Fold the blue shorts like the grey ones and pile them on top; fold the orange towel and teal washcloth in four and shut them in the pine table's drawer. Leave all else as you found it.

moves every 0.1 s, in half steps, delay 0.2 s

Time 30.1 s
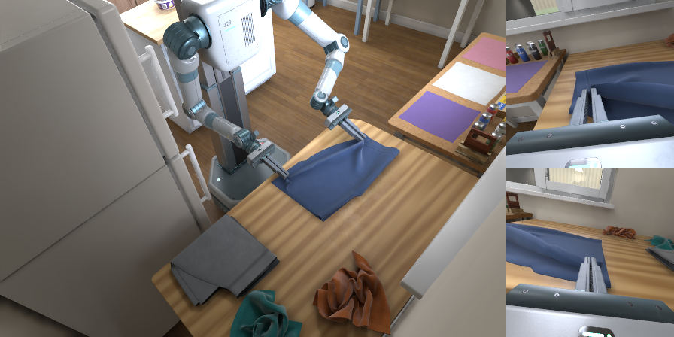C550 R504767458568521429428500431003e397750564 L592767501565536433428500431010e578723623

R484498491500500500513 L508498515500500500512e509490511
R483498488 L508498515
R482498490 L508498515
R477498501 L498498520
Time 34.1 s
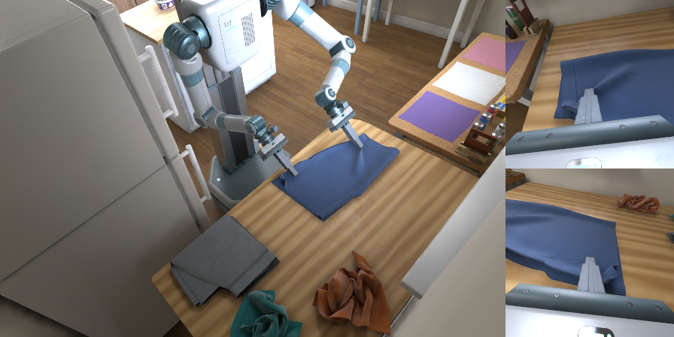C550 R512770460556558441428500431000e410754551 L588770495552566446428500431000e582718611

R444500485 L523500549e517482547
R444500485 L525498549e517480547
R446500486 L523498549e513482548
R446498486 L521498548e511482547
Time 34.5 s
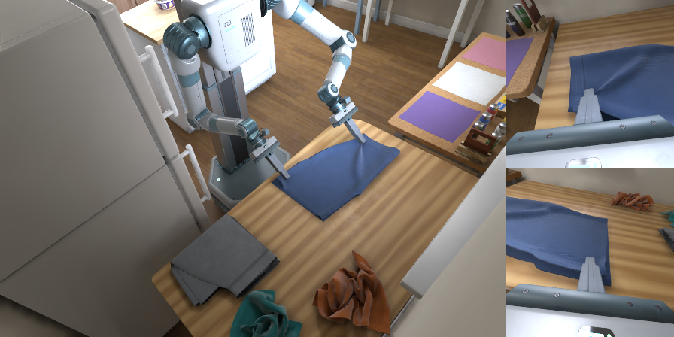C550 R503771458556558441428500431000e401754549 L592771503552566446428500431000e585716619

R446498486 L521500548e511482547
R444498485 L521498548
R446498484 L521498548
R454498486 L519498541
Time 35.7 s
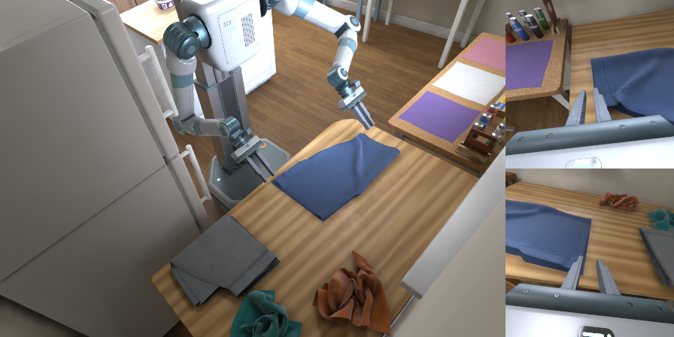C550 R489759454555561443428500430033e391753539 L602759512550569448428500431033e592704628

R565456541512500510500 L486458416511500512500
R545474530508500507500 L487476446
L492486472
hold
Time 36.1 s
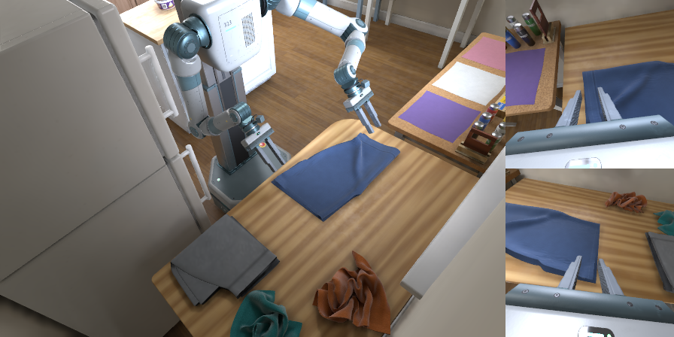C550 R500751459550569448428500431040e410755535 L601751498545576453428500431040e594701611

hold
hold
hold
hold
R514500508500500500503 L490498478503500503503
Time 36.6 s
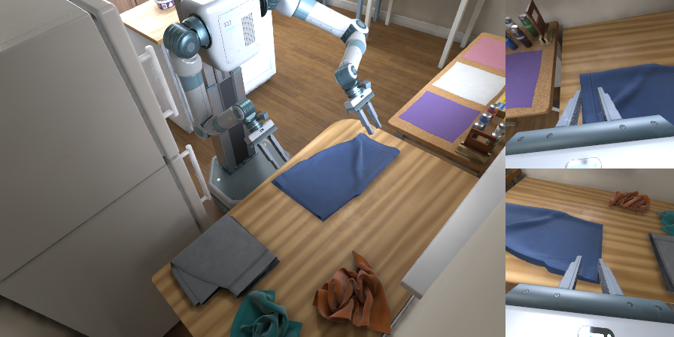C550 R501750460550570448428500431040e413755535 L601751497545576453428500431040e594701610

R535500517502500501507 L481500452506500506506
R560500529501500502500 L471502418512500510500e488494396
R579502537503500503504 L466504393515500513505e478490368
R588504541503500503500 L461504381516500515500e469484355
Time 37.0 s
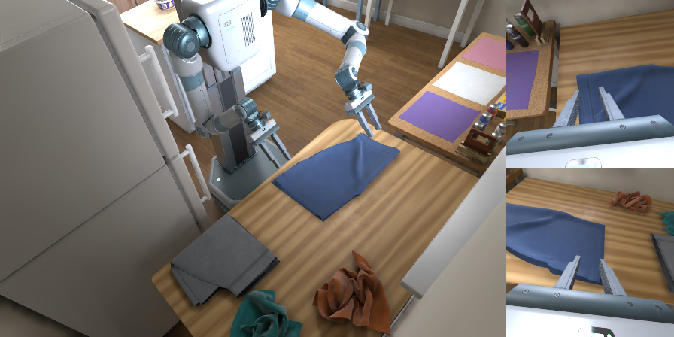C550 R504751462550570449428500431047e415755535 L599751493543578455428500431046e594701606

R587506543503500503505 L458504383518500518504e460482356
R581508542503500503500 L458506391518500516500e454480363
R576508540503500503504e559492499 L458508397516500515504e450478370
R570510538503500503500e549492490 L460510406516500515500
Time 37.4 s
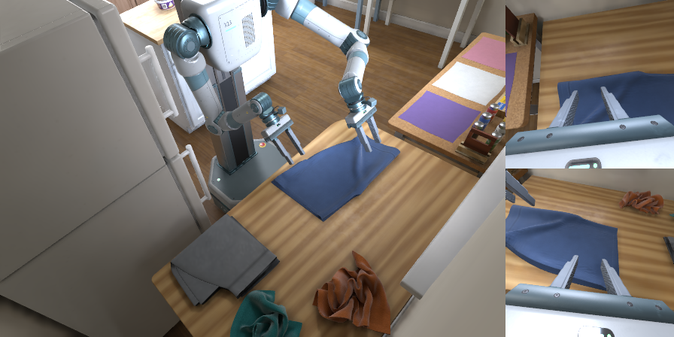C550 R520752469548572450428500431056e430754540 L593752472535587464428500431055e588698579

R563512534505500504505e537494476 L463512416516500517504
R555516531e527494466 L465512424518500518500
R548518529503498503504e521496460 L466514433518500518504
R539520529503498503500e517496472 L465516443516500515500
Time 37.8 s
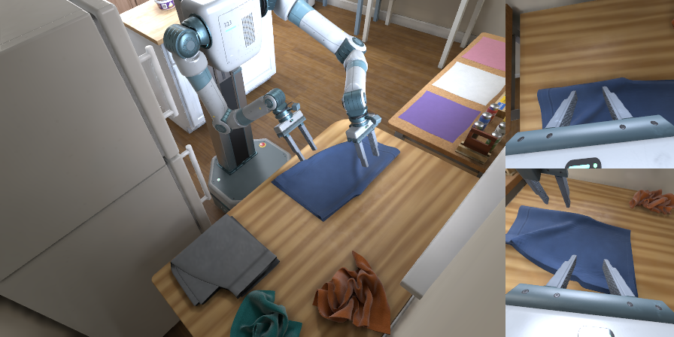C550 R531754475546574451428500431065e437753537 L587755457526593473428500430063e579694560

R534522527505498504500e518496489 L466518454516500515503
R526528525e512498502 L467522463514500515500
R523538522 L469530472511500512500
R517556520 L473552477
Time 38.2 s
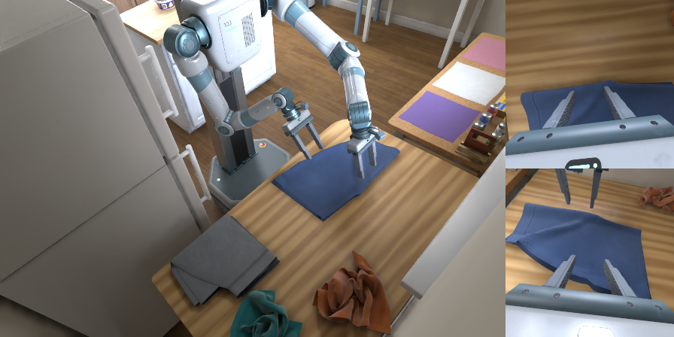C550 R537758479545576453428499431069e440752534 L582758448517597483428500430070e568689545

R514568517 L478570483503500503500
R509568513 L483574488
R506556508 L488566492
R503534505 L492542498
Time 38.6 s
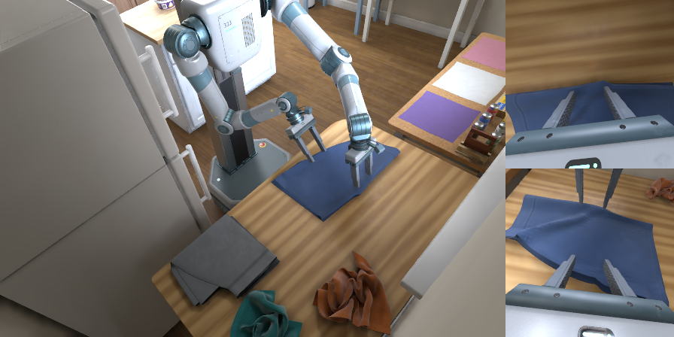C550 R540767481545577453428500431069e438753536 L578767445514598486428500430070e561690539

hold
R499504502
hold
hold
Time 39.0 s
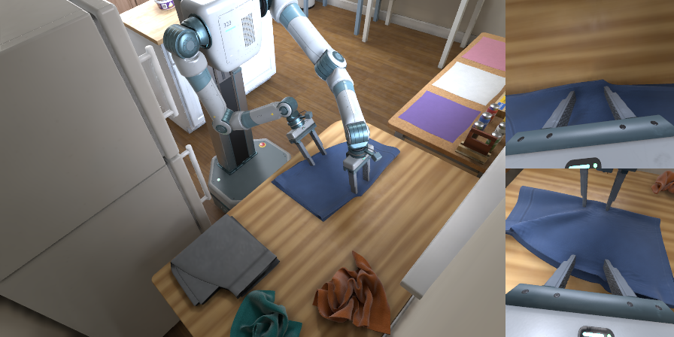C550 R541772482545576453428500431069e436753538 L577773444514598486428500430070e555692536

hold
R499504502500500500495 L498502501500500500494
hold
L499502502
hold
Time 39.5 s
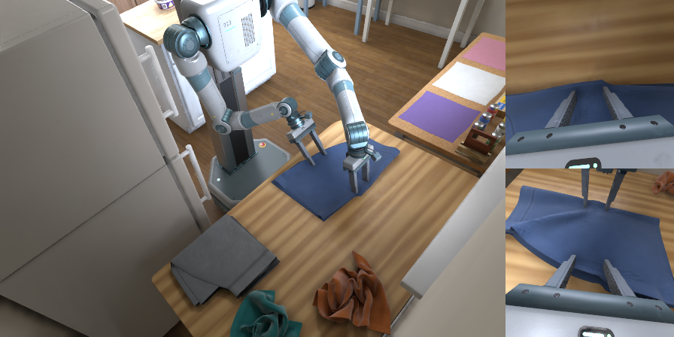C550 R541772482545576453428500431064e436753538 L577774444514598486428500430064e555692536

hold
R500504500502500501493 L499502502500500500494
hold
L499502502500500500497
hold
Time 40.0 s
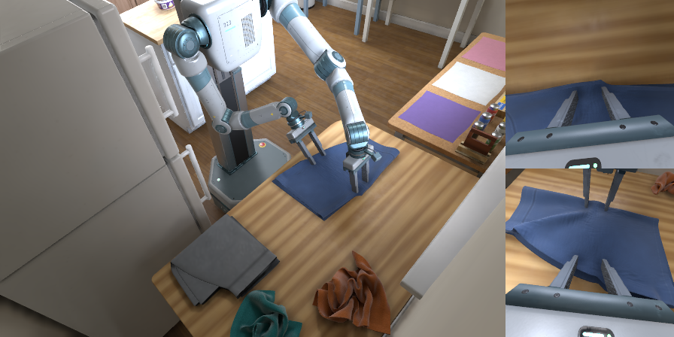C550 R541772482545576453428500431058e436753538 L577774444514598486428500430059e555692536

R498504501501500502494 L499502504500500500496
hold
hold
hold
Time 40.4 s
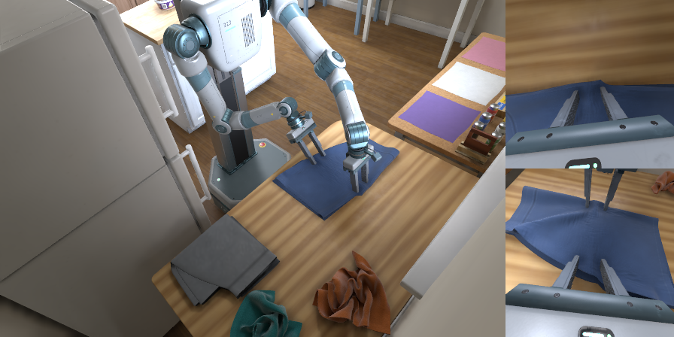C550 R541772482545576453428500431052e436753538 L577774444514598486428500430052e555692536

R498504499500500500500
R498504499500500500494 L499502504500500500493
hold
hold
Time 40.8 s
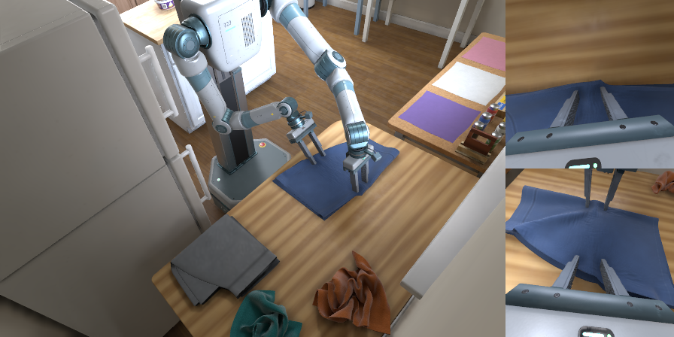C550 R541772482545576453428500431046e436753538 L577774444514598486428500430046e555692536

hold
R498504501502500501493 L499502502500500500494
hold
hold
hold
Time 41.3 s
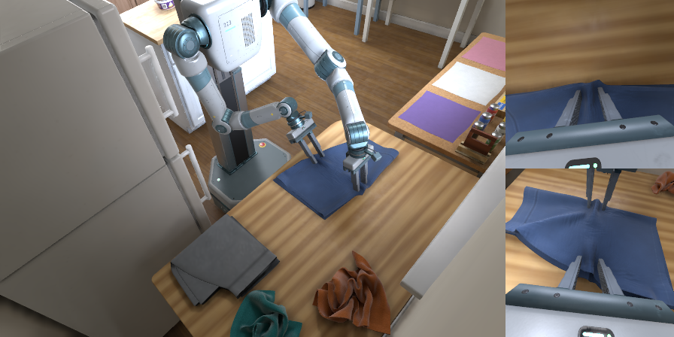C550 R541772482545576453428500431040e435753538 L577774444514598486428500431040e555692536

R499504502499500502494 L499502504500500500494
hold
hold
hold
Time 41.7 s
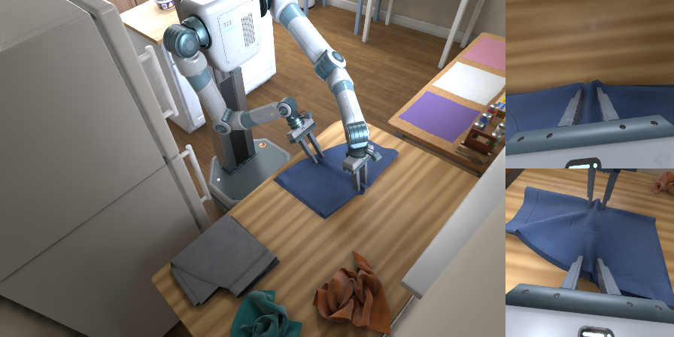C550 R541772482545576453428500431034e436753538 L577773444514598486428500431035e555692536

R498504501502500501494 L499502502500500500493
hold
R498504499502500501493 L499502502500500500493
hold
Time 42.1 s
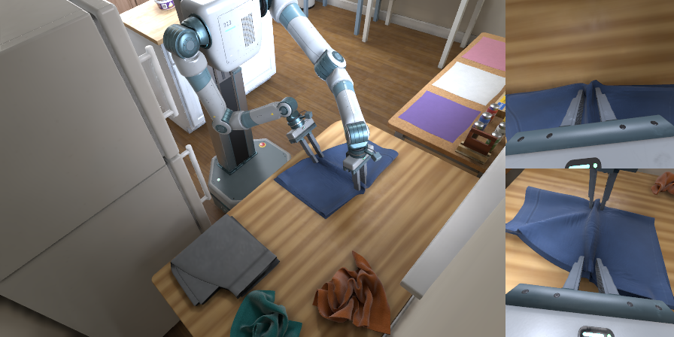C550 R541772482545576453428500431029e436753538 L577773444514598486428500431029e555692536

R498504499501500502493 L499504504500500500493
hold
hold
L501504504
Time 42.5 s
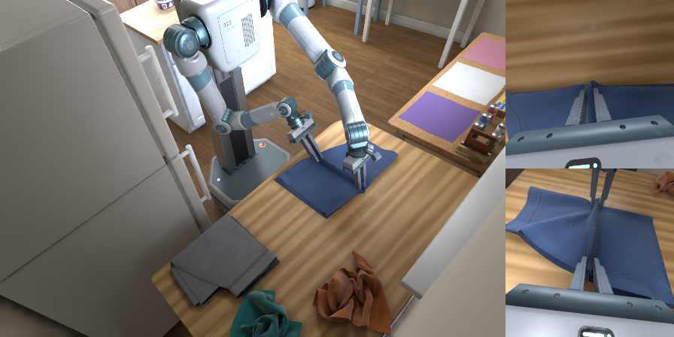C550 R541772482545576453428500431017e436753538 L577773444514598486428500431018e555692536

R499504502500500500492 L501504504500500500491
R499504502500500500492 L501504504500500500491
R499504502502500501495 L501506504500500500493
R499504502502500501495 L501506504500498500493
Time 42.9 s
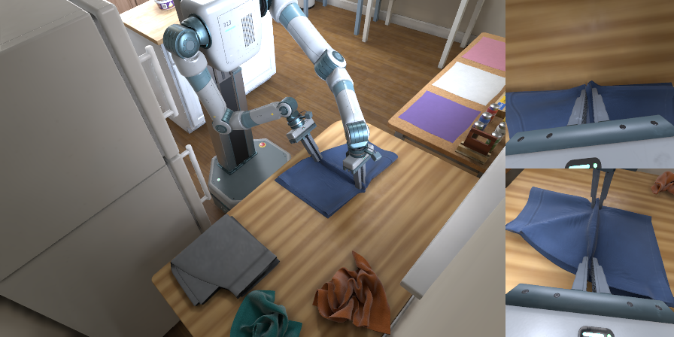C550 R541772482545576453428500431010e436753538 L577773444514598485428500431013e555692536

L501506502500498500494
L501506502500500500494
L501506502500500500494
hold
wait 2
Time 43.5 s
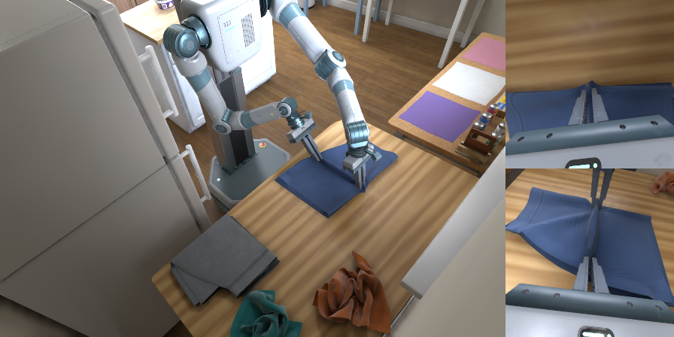C550 R541772482545576453428500431008e436753538 L577773444513598485428500431011e555692536

hold
R499502502 L501504504
R499492502e500488494 L501494504e495488496
R499478502e500472494 L501480502e495472496
R499460502e502456494 L499462502500500500495e493456496
R497442503e505448497 L498444501500500500495e497446497
R497430503e507444496 L498430501498500499495e502442499
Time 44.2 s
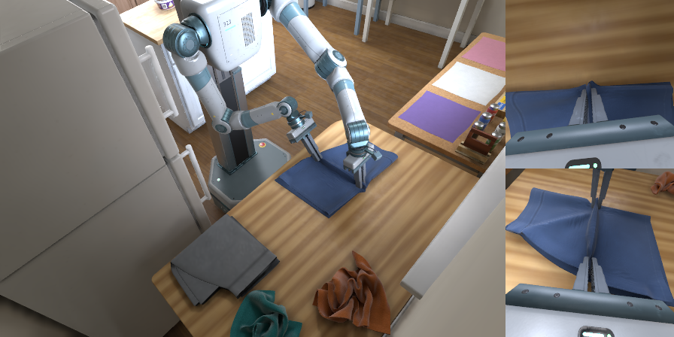C550 R541771482545576453428500431007e436752538 L577772444513598486428500431010e556690537

R497434503e507444496 L499432504e501440498
R499440502e505442497 L499436502e497440495
R498442501e505442497 L499440502e494440494
R498442501e505442497 L499440502e494440494
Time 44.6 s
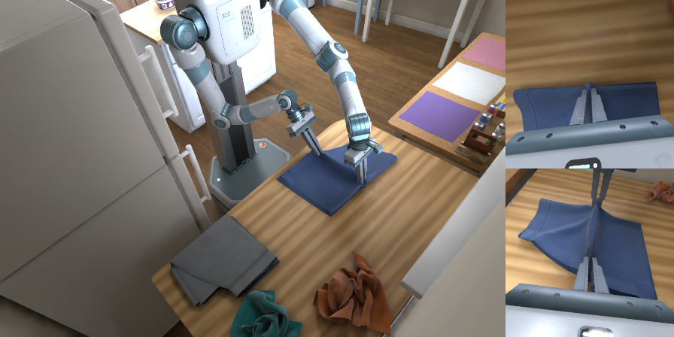C550 R541760482545576453428500431007e436741537 L577761444514598485428500431009e557679537

R498442501e503442497 L497440503e494440494
R497440503e503442497 L499438504e494438494
R497440503e505442497 L499438504e494438494
R497440503e505442497 L499440502e492438491
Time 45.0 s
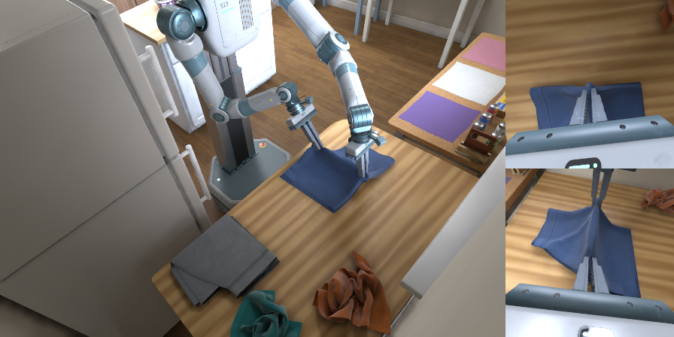C550 R541752481545576453428500431007e436734537 L577753444514598485428500431009e557672537

R499442502e505442497 L499442502e492440491
R499444502e505442497 L499442502e492440493
R499448502e501442496 L497446503e490442493
R497458503e499448498 L497458503e486448490
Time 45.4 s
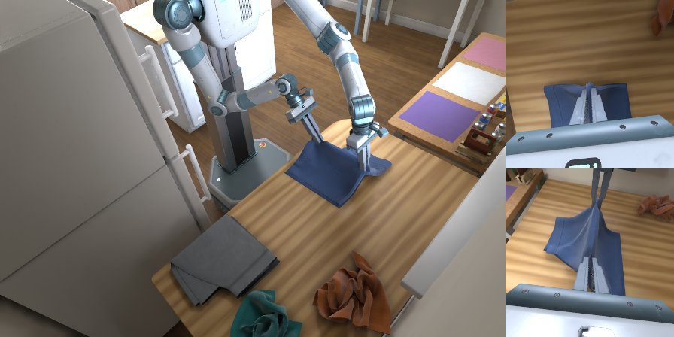C550 R541741482545576453428500431007e436722538 L577743444514598486428500431009e556660537

R497474503 L497472503
hold
R498494501
hold
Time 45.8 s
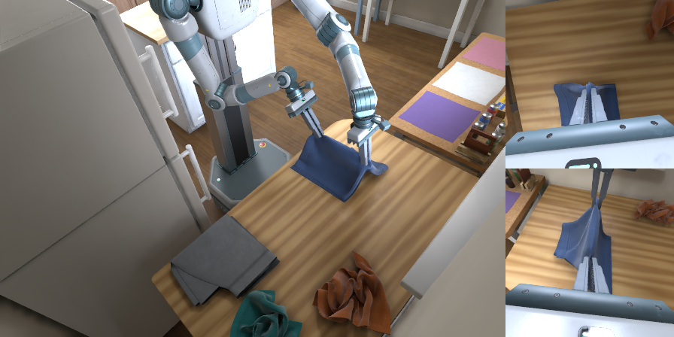C550 R541735482545576453428500431007e435716538 L577737444514598486428500431009e556654537

hold
hold
hold
Re499500470
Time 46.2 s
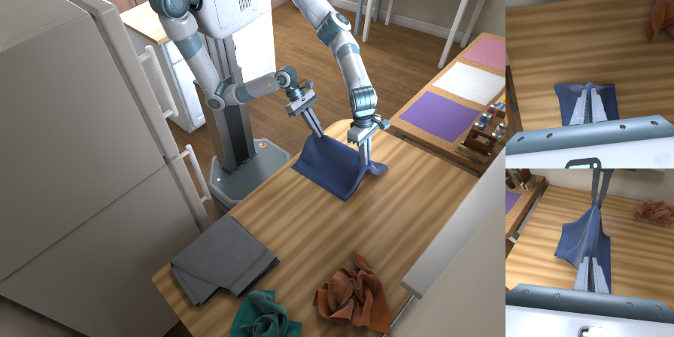C550 R541735482545576453428500431007e435715538 L577736444514598485428500431009e556654537

R499496502e489500434
Re484498401
Re483494384
Re487488379
Re491482380
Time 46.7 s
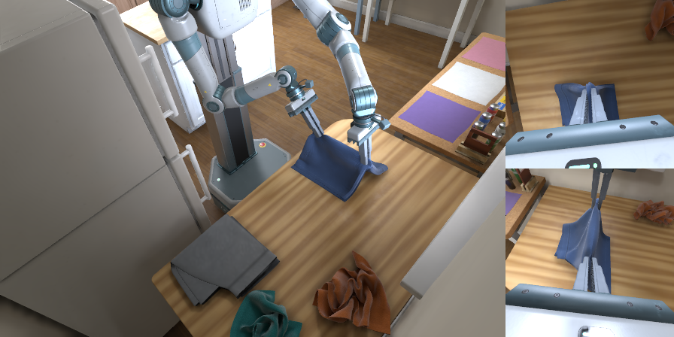C550 R541735482545576453428500431007e433715525 L577736444514598485428500431009e556654537

Re496474382
Re500468383
Re505464387
Re509458390
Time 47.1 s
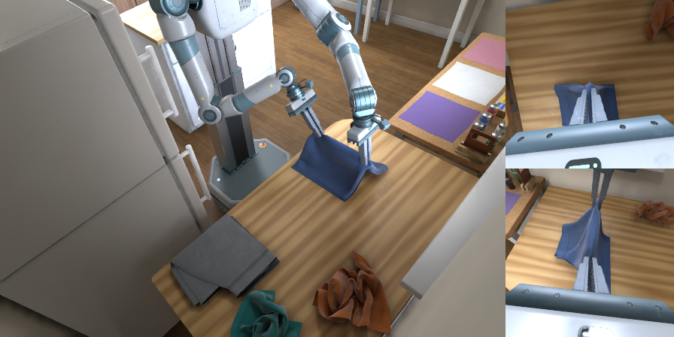C550 R541735482545576453428500431007e431712506 L577736444514598485428500431009e556654537

Re514454393
R499492504e517456409 L499492504
R503478505502502499500e521468439 L499484504
R508458509506504495500e523480472 L501470504500502500500
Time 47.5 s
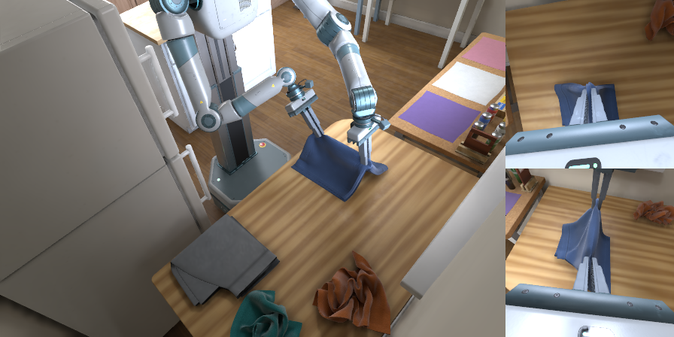C550 R541735481545576453428500431007e432705489 L577736444514598485428500431009e556654537

R516434515507506490500e530490492 L502454507499504502500
R521420519508508488500e537494503 L504442507499508504500
R527416521508510486500e545496510 L506436508499508504500
R533420523509512484500e547496517 L508434509499508504500
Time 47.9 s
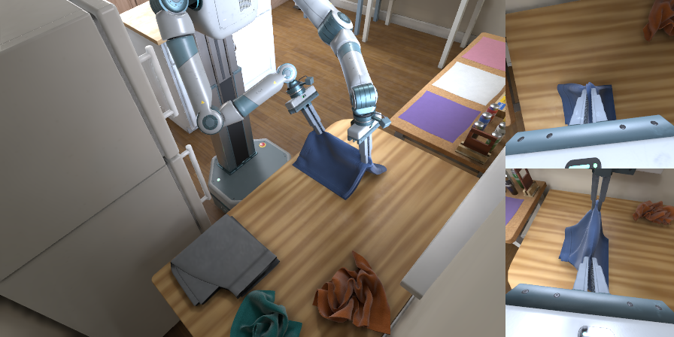C550 R543728483547576454426505433007e436703486 L577732444513598485427500432009e560653539

R537430524510514480500e543500524 L509438511497508503500
R540436527511516476500e541502531 L509438511497510503500
R541444529512518474500e539506537 L511438512496514505500
R545448530515518473500e540506541 L512438514496518507500
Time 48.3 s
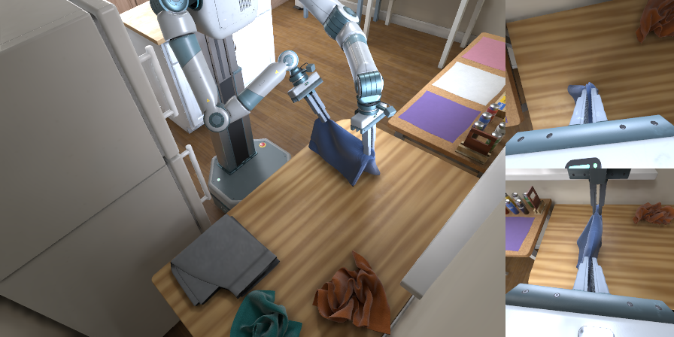C550 R548716486551573455423515438007e443703490 L579722445510598483424497436009e565650542

R548452534515518473500e541506544 L516442515495520509500
R550454534515518473500e540504546 L518444518495520509500
R550456534515518473500e540504548 L521444519495520509500
R550458534513518472500e537502549 L519446518495522509500
